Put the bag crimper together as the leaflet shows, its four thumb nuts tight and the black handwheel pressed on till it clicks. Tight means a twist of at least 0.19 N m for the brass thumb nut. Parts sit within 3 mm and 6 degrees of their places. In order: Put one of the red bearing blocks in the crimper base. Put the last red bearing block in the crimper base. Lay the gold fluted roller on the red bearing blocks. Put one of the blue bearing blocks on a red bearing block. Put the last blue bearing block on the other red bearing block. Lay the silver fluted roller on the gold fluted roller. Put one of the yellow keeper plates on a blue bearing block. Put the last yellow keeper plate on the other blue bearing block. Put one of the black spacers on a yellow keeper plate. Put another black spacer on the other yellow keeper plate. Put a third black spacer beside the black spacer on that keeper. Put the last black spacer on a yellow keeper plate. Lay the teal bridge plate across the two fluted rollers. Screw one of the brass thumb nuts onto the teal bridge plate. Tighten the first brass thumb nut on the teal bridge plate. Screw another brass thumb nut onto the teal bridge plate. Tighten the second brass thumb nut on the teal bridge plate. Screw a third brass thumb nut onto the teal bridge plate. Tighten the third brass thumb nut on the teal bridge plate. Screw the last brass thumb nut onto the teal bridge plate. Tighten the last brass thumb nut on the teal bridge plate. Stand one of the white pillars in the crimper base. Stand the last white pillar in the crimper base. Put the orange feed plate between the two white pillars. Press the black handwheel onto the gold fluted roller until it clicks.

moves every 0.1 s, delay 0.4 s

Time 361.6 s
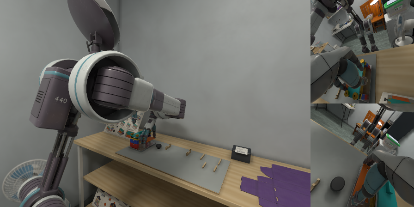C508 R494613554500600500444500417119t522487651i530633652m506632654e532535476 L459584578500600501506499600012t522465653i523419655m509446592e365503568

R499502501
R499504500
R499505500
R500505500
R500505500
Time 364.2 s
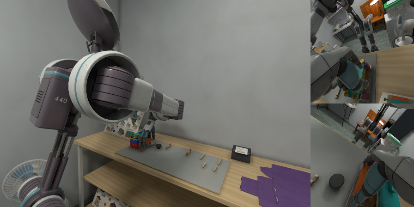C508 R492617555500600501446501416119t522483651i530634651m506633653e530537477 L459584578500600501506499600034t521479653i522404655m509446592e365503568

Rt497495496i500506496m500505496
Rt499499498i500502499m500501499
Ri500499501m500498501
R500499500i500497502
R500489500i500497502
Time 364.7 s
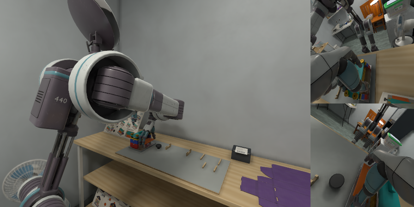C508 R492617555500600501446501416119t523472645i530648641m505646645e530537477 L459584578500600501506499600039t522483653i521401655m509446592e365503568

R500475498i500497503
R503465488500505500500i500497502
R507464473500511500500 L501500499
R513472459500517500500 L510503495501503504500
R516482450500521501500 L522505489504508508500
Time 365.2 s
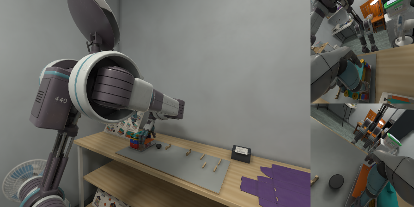C508 R492612555500600501446501416119t521472644i530646643m505644645e531535476 L459584578500600501506499600039t522483653i522401655m509446592e365503568

R517490445499523502500 L535510483506513512500e558496507
R517491445499524502500 L544512479508516515500e574495504
R517491445499524502500 L547513476509517518500e585497499
R516490445499524502500 L547514475509518518500e589500493
R515491444499523502500 L546516475509518518500e589504486
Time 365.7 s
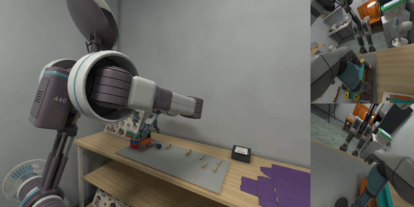C508 R498599534502600502423503436119t521472644i530644645m505644645e558531454 L466587575491599505516496599039t522483653i522401655m509446592e378503570

R515490445499523502500 L546514476509518517500e588507479
R516489445499523502500 L546513476510518517500e586509472
R515492445499523502500 L545516475510518517500e583514466
R513493453499520501500 L545518475509518517500e581518459
R510494465500515501500 L544519477509517516500e575521453
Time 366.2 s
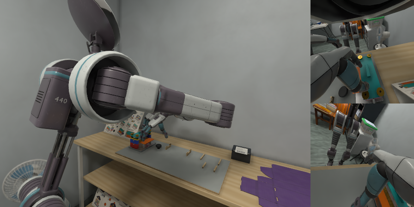C508 R506594506502600501404502474119t521472644i530644645m505644645e578530418 L489594564466590527548493587039t522483653i522401655m509446592e423503565

R505497481500508501500 L534529482507514513500e560528456
R501500493499503501500 L521540488505510509500e542534464
L509541495503506505500e524531476
L503531500e511522486
L500518501
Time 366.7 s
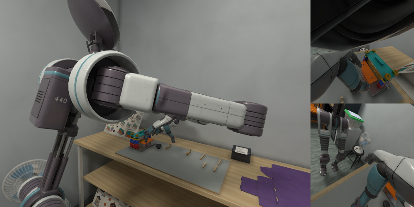C508 R513590485501600501400501504119t521472644i530644645m505644645e586527388 L511603553453573550573499569039t522483653i522401655m509446592e463514545

hold
hold
hold
L499505499500500499500
R500500501 L499511499
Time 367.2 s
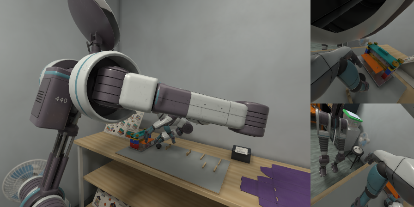C508 R512590485501600500400501505119t521472644i530644645m505644645e586527388 L514616552453569555576501565039t522483653i522401655m509446592e470524538

L499516499
L500518499
L500516499
L500513499
L500506501
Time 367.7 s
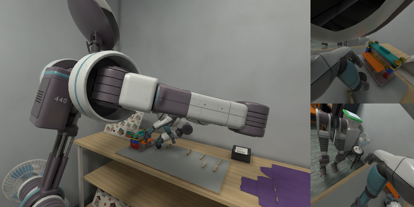C508 R512591485501600500400501505119t521472644i530644645m505644645e586527388 L514620552453570554576500565039t522483653i522401655m509446592e470527537

hold
hold
hold
Lt500497500i500502500
Lt500494500i500505500
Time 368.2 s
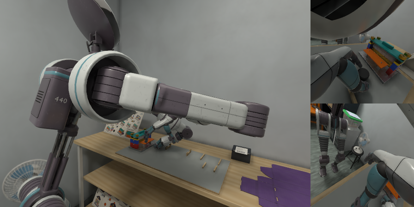C508 R512590485501600500400501505119t521472644i530644645m505644645e586527388 L514625552453570555576500565039t522483653i522401655m509446592e470531535

hold
Lt500495500i500505500
Lt500496500i501505500
Lt500496500i501506500
Lt500496500i501506500
Lt500500499i500501500
Lt501489498i501511498m500500499
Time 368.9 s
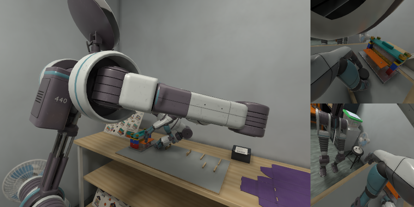C508 R512591485501600500400501505119t521472644i530644645m505644645e586527388 L514625552454570555576500565030t522477653i522407655m509446592e470531535

Lt502477495i503522495m500501496
L500499500t503469492i505530491
L500492500i504529491m500500496e500491503
L500483500501500498500t502469492i504531491m500500496e497483508
L502477500501498492500i504530491m500500496e487474518
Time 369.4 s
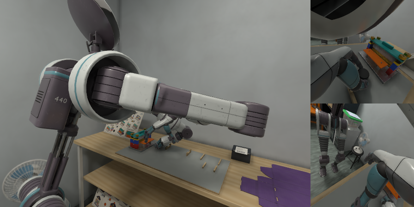C508 R512591485501600500400501505119t521472644i530644645m505644645e586527388 L514625552454570555576500565026t522474653i522411655m509446592e470531535

L503477500502497484500m500500496e477468527
L503479501503493477500e467465533
L503480503505490473500t504469491m500500496
L503484504507484473500
L503489503509479475500
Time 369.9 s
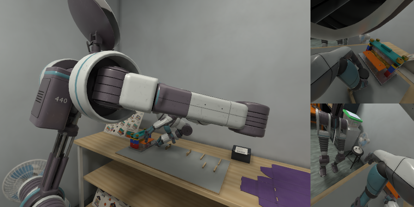C508 R513590485501600500400501505119t521472644i530644645m505644645e586527388 L514618552458572555575493566024t521473653i522412655m509446585e465521542

L503491505510475479500m500499498
L504491505510473483500e475487514
L505493505510470488500e486491508
L506495506509468492500e495495503
L506497507509467496500e502499499
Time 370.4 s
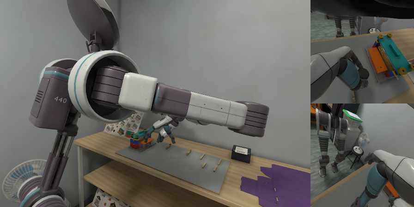C508 R512591485501600500400501505119t521472644i530644645m505644645e586527388 L517610553477577559545454577024t522473653i522412655m509446581e446509556

L506496508509467500500e507499496
L505498507509468502500e511502494
L505499508509468503500e511503494
L505497509510468504500e512502493
L503499509510468504500e512504494
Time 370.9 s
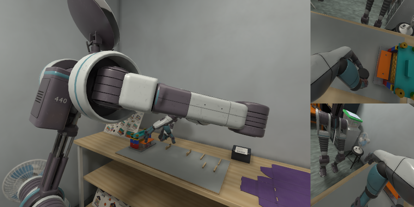C508 R512590485501600500400501505119t521472644i530644645m505644645e586527388 L518607556456570555492435576024t522473653i522412655m509445579e445506557

L503499511510468505500e510504494
L502499512510468505500e509504494
L502501513511468505500e508505495
L501500514511468505500e506504496
L501502516511469505500e505506496
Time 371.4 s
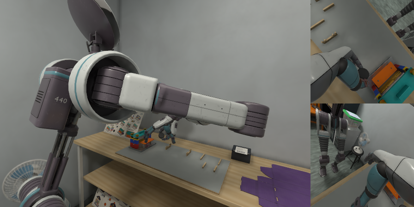C508 R512590485501600500400501505119t521472644i530644645m505644645e586527388 L519605560422557526457421544024t522473653i522412655m509445579e451508553

L500501519511470505500e504505496
L498501521511471505500e503505497
L496501523511471505500e502505498
L495501524511471505500e501505499
L494501524511472505500
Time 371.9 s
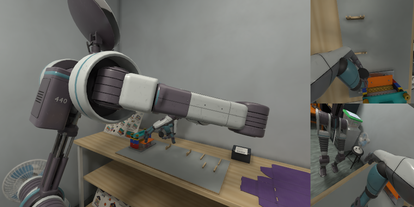C508 R512590485501600500400501505119t521472644i530644645m505644645e586527388 L519605566413547487452412500024t522473653i522412655m509445579e455511551

L493502522511472506500
L492501521511472507500
L490501520511472507500
L487501518511472507500e492499505
L485502515511471508500e490497507
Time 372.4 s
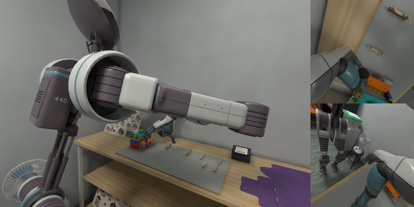C508 R512591485501600500400501505119t521472644i530644645m505644645e586527388 L517606576423545455469411465024t522473653i522412655m509445579e455514550

L485503513512471509500e489497507
L485506512511472510500e489501506
L485507512511472510500e490501506
L484509513511472510500e490502506
L484509513511473510500e490503505
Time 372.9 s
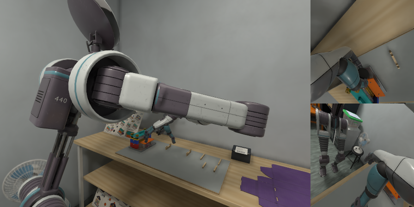C508 R512590485501600500400501505119t521472644i530644645m505644645e586527388 L512607584448547429507419441024t522473653i522412655m509445579e451515553

L481511514510475510500e491506504
L480513514509477510500e492507504
L481515513507481509500
L483515511505486507500t502470492m500499499
L485512510503492505500e492514501
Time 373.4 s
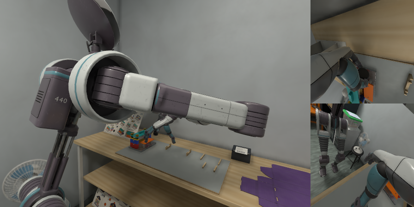C508 R512590485501600500400501505119t521472644i530644645m505644645e586527388 L504612591480557420555439443024t522473653i522412655m509445579e445517556

L488510507502496502500e493512501
L493508503501499501500e497508500
hold
hold
hold
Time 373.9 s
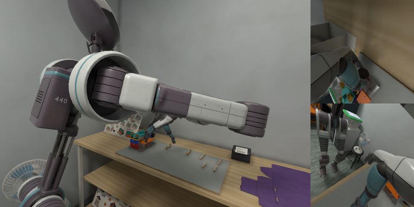C508 R512591485501600500400501505119t521472644i530644645m505644645e586527388 L496620596492562422573450453025t521473653i522412655m509444579e442523557

hold
hold
L499500499
L498500497
L497500496
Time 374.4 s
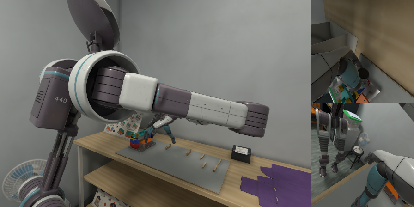C508 R512590485501600500400501505119t521472644i530644645m505644645e586527388 L496620597492562422573451453025t521473653i522412655m509444579e442523557

L497500496
L497500497
L497500496
L497500496
L497500496
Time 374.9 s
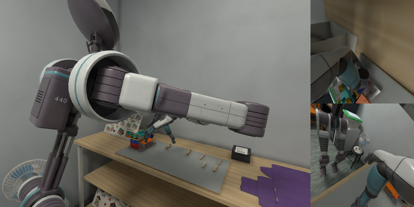C508 R512590485501600500400501505119t521472644i530644645m505644645e586527388 L495620595491562422573451453025t521473653i522412655m509444579e439522558

L497500496
L497500496
L497500496
L497500496
L497500495
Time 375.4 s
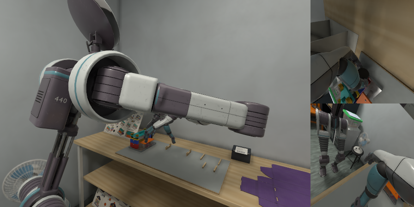C508 R512591485501600500400501505119t521472644i530644645m505644645e586527388 L493620593491562422573451452025t521473653i522412655m509444579e436520560

L497500495
L500500500
hold
hold
hold
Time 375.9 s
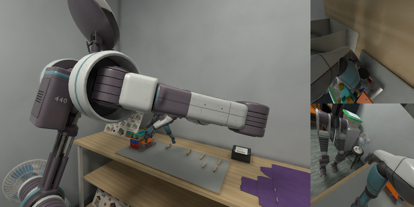C508 R512591485501600500400501505119t521472644i530644645m505644645e586527388 L492620592492563422573451452025t523473653i522412655m509444579e433518561

hold
hold
L499500498
L498500496
L497500494
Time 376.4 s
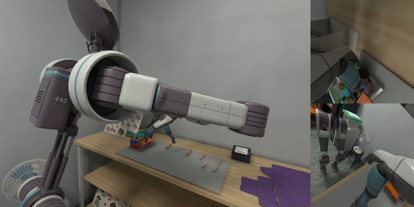C508 R512591485501600500400501505119t521472644i530644645m505644645e586527388 L492620592492562422573451453025t522473653i522412655m509444579e434519561

L496500493
L495500492
L495500491
L495501491
hold
hold
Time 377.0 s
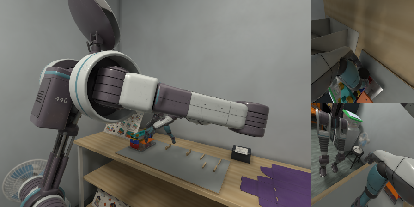C508 R513591486501600499400501505119t521472644i530644645m505644645e586527388 L492620592492563422573451452025t524473653i523412654m509444579e432517562

L498501495
L500501498
L501501500
L502500502
L503500503
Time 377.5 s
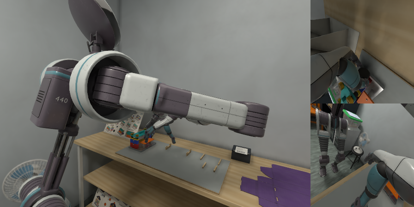C508 R513591486501600499400501505119t521472644i530644645m505644645e586527388 L492620591492563423573450452025t525473653i523412654m509444579e431517562

L503500504t503469491i505530491
hold
hold
hold
L500500501t502477494i503523494
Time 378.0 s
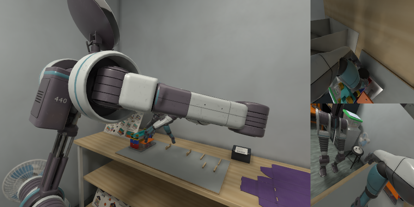C508 R512590485501600500400501505119t521472644i530644645m505644645e586527388 L493620592491562422573451453025t522473653i522412654m509444579e434520560

L499500500t501492499i501508499
L500500500499500500500t500501500i500499500
L500500500
Li500499500
Lt500500499
Lt500502500i500498500
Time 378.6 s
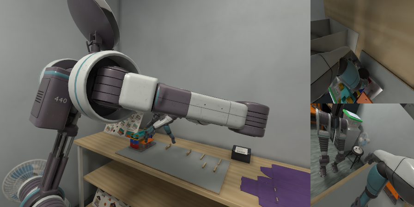C508 R512590485501600500400501505119t521472644i530644645m505644645e586527388 L492620592491562422573450453027t522475653i522411655m509444579e434520561

Lt500507500i499493500m500501504
Lt499510500i499489499m500500507
Lt499510500i499488500m500500507
Lt500508500m500500508
Lt500504500m500501506
Lm500501506
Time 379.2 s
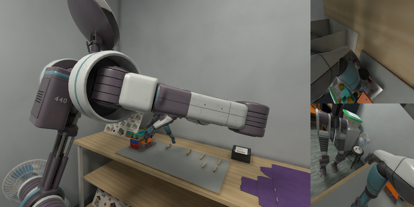C508 R512590485501600500400501505119t521472644i530644645m505644645e586527388 L492620592491561422573450453037t522481653i522403655m509445582e434520560

L500498501
L502489506
L505478509
L511466503e505479500
L516459492501500500500
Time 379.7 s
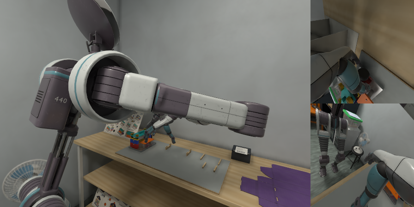C508 R512590485501600500400501505119t521472644i530644645m505644645e586527388 L492620592491561422573450453047t522488653i521396655m509446591e434520560

L520453485504500500500
L518453482508499500500
L516453480512497500500e487453505
L514455478515496500500e486451502
L514456477517496500500e489452499
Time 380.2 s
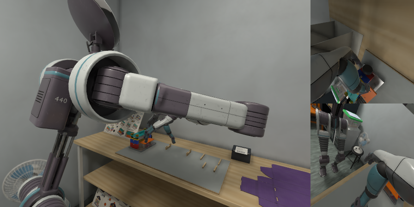C508 R512590485501600500400501505119t521472644i530644645m505644645e586527388 L498605593492563422573451453048t522488653i521396655m509446592e435508562

L513458478517496500500
L510467482514497500500
L508475487510498500500
L504487494505498500500
hold
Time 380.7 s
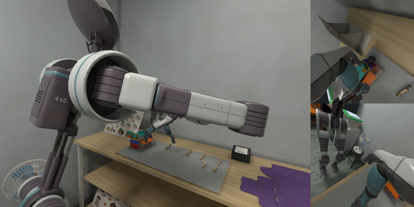C508 R512590485501600500400501505119t521472644i530644645m505644645e586527388 L506582582495581441576464445048t522488653i521396655m509446592e428484562

L500501501
hold
hold
L500500499
hold
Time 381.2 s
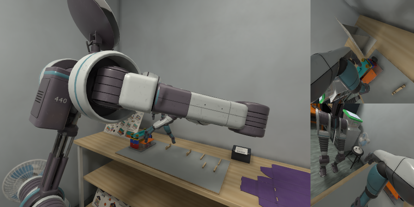C508 R512591485501600500400501505119t521472644i530644645m505644645e586527388 L509573578497588452578472444048t522488653i521396655m509446592e427478561

hold
hold
hold
hold
hold
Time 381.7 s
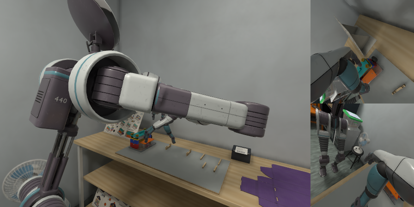C508 R512590485501600500400501505119t521472644i530644645m505644645e586527388 L509573578497588452578472444048t522488653i521396655m509446592e427478561

hold
hold
hold
hold
hold
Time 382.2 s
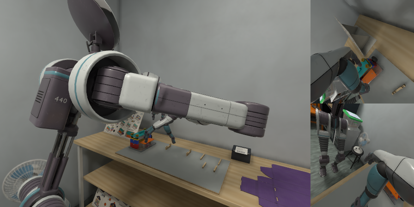C508 R512590485501600500400501505119t521472644i530644645m505644645e586527388 L509573578497588452578471444048t522488653i521396655m509446592e427478561

hold
hold
hold
hold
hold
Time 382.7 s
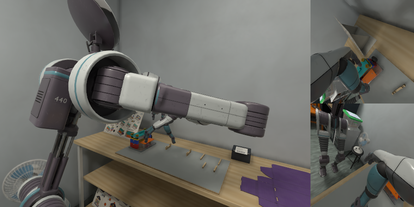C508 R512590485501600500400501505119t521472644i530644645m505644645e586527388 L509573578497588452578471444048t522488653i521396655m509446592e427478561

done
